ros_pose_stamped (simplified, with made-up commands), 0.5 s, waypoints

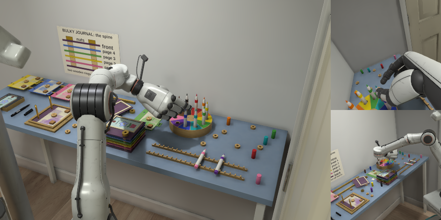R 630 239 143, 78 -20 -60, -20 -98 6, 1, tips 29 48 177, 29 83 177, 8 57 90, -14 54 84, -31 53 78. Base. Camera -168 -559 811, 56 65 -52, 75 -66 0
pose: {position: {x: 0.6304, y: 0.2388, z: 0.1429}, orientation: {x: 0.891, y: -0.078, z: 0.441, w: 0.072}}
gripper: {position: 0.0015}
thumb: {thumb_x: 0.0290, thumb_y: 0.0476, thumb_z: 0.1771}
index: {index_x: 0.0295, index_y: 0.0835, index_z: 0.1771}
middle: {middle_x: 0.0077, middle_y: 0.0572, middle_z: 0.0904}
ring: {ring_x: -0.0141, ring_y: 0.0538, ring_z: 0.0835}
little: {little_x: -0.0306, little_y: 0.0532, little_z: 0.0775}
base: {forward: 0.0000, left: 0.0000, turn_left: 0.000}

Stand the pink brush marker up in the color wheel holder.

pose: {position: {x: 0.6163, y: 0.1817, z: 0.1279}, orientation: {x: 0.978, y: 0.030, z: 0.195, w: 0.071}}
thumb: {thumb_x: 0.0293, thumb_y: 0.0477, thumb_z: 0.1772}
index: {index_x: 0.0302, index_y: 0.0840, index_z: 0.1771}
middle: {middle_x: 0.0077, middle_y: 0.0564, middle_z: 0.0912}
ring: {ring_x: -0.0144, ring_y: 0.0538, ring_z: 0.0834}
little: {little_x: -0.0299, little_y: 0.0534, little_z: 0.0778}
